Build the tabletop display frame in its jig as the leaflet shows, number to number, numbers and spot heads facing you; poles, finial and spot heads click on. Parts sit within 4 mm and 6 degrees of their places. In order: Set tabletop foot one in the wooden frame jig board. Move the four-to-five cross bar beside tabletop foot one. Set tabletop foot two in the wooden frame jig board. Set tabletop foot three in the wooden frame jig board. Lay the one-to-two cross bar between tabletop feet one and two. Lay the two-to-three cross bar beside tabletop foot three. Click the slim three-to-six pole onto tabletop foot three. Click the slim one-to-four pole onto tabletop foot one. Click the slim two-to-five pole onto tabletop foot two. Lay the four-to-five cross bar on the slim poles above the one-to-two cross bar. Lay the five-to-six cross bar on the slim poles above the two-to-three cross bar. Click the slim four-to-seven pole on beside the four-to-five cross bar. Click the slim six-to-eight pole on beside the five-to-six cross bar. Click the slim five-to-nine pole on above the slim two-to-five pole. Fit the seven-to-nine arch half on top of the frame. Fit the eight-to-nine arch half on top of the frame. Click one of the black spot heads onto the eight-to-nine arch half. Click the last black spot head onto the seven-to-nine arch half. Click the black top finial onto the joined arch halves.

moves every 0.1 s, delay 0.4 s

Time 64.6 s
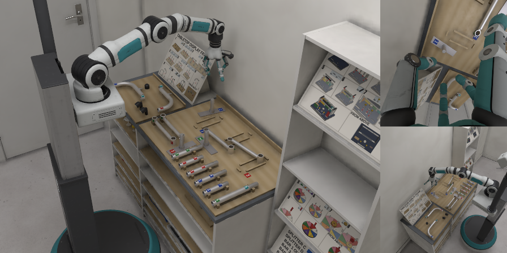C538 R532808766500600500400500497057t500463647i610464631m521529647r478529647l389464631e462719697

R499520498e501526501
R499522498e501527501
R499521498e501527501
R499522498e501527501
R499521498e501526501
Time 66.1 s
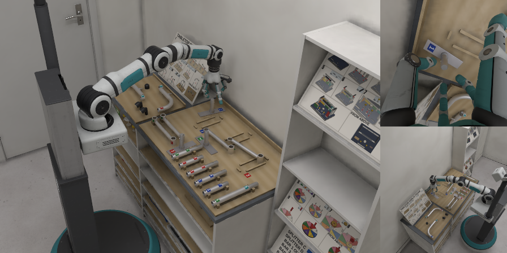C538 R532842766500600500400500497057t500463647i610464631m521529647r478529647l389464631e461751697

R499510499500500501500t500504500m498497500r503497500
R499520499t500505500m497496500r503496500
R500523498t500505500m497496500r503496500
R500519498t500505500m497496500r503496500
R499514498t500505500m497496500r503496500
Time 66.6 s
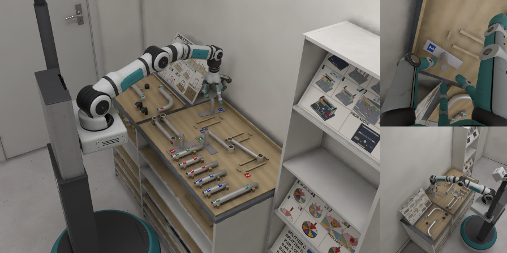C538 R532842766500600500400500497057t500463647i611464631m521529647r478529647l389464631e461751697

R499509499t500505500m497496500r503496500
R499503499t500505500m497496500r503496500
Rt500505500m497496500r503495500
Rt500505500m497496500r503495500
Rt500505500m497495500r503495500
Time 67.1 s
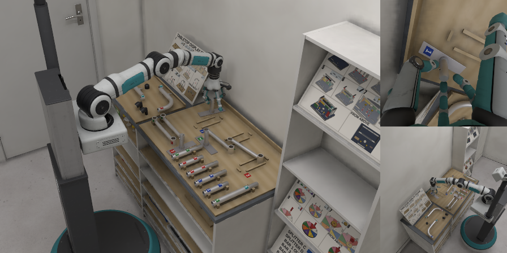C538 R532853766499600500400499497042t500471647i611464631m517524647r483524647l389464631e463759698

Rt500505500m497495500r504495500
Rt500505500m497495500r504495500
Rt500505500m496495500r504495500
Rt500505500m496495499r504495499
Rt500505500m499499499r501499499
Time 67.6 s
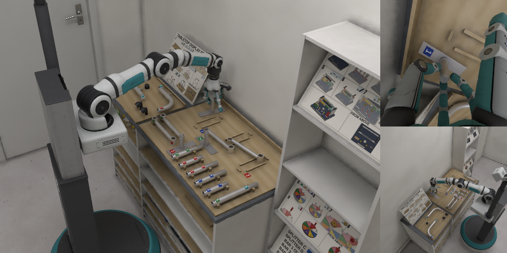C538 R532854766500600500400500497026t500479647i611464631m513517647r488517647l389464631e463759698

Rt500506497m495494496r505494496
Rt500518488i499500501m488484489r512484489l501500501
Rt500528478i496501503m482476481r518475480l504501503
Rt500530475i493502506m481474477r519474477l507502506
Rt500530476i493503506m481475478l507502506
Ri494502505r518475478l506502505
